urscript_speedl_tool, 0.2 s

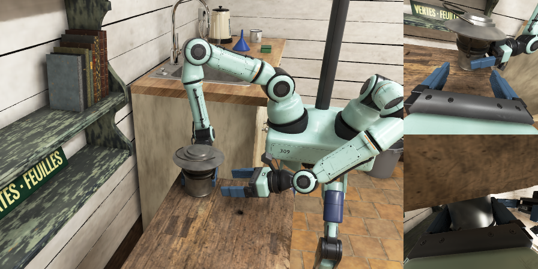R -7 616 934, -9 26 -96, 100 0 -9, 86. L 93 596 895, -89 26 37, 38 0 92, 94. Camera 1401, 0 44 90, 100 -1 0

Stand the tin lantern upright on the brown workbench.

speedl(in_tool([0.004, 0.002, -0.003, 0.00, 0.00, 0.00]), a=5) # right
rq_move(0) # right
speedl(in_tool([0.000, 0.000, 0.000, 0.00, 0.00, 0.00]), a=5) # left
rq_move(0) # left
